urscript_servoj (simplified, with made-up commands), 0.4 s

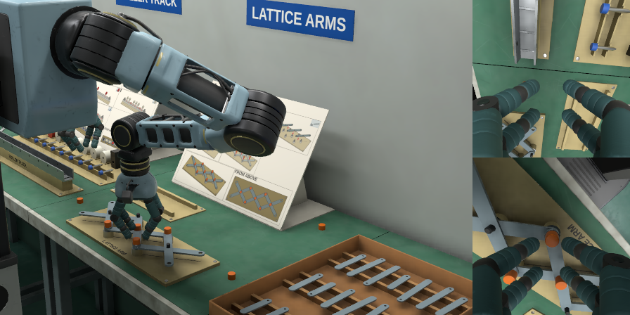R joints 59 33 -110 130 43 -79 -29, 229 -60 58, 4 5 -100, -70 72 1, 22, tips 19 -20 131, 19 18 131, -19 18 131, -19 -18 131. L joints 76 93 -103 127 -100 63 39, 328 335 131, 2 -14 -99, 100 9 0, 23, tips 19 20 131, 19 -20 131, -19 -20 132, -19 20 131. Torso joints 791. Base. Camera -491 -1167 662, 63 70 -32, 74 -67 1
right: servoj([1.0349, 0.5805, -1.9249, 2.2624, 0.7459, -1.3720, -0.5020])
right: rq_move(205)
right: set_thumb([0.019, -0.020, 0.131])
right: set_index([0.019, 0.018, 0.131])
right: set_middle([-0.019, 0.018, 0.131])
right: set_ring([-0.019, -0.018, 0.131])
left: servoj([1.3320, 1.6191, -1.8016, 2.2116, -1.7442, 1.0963, 0.6865])
left: rq_move(201)
left: set_thumb([0.019, 0.020, 0.131])
left: set_index([0.019, -0.020, 0.131])
left: set_middle([-0.019, -0.020, 0.132])
left: set_ring([-0.019, 0.020, 0.131])
set_torso([0.791])
set_base([0.000, 0.000, 0.0000])

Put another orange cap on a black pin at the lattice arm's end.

right: servoj([1.0636, 0.5995, -1.8989, 2.3142, 0.7834, -1.4048, -0.4990])
right: rq_move(204)
right: set_thumb([0.019, -0.019, 0.131])
right: set_index([0.019, 0.019, 0.131])
right: set_middle([-0.019, 0.019, 0.131])
left: servoj([1.3313, 1.6188, -1.8023, 2.2111, -1.7449, 1.0953, 0.6866])
left: rq_move(202)
left: set_middle([-0.019, -0.021, 0.131])
left: set_ring([-0.019, 0.021, 0.131])
set_base([0.000, 0.000, -0.0001])
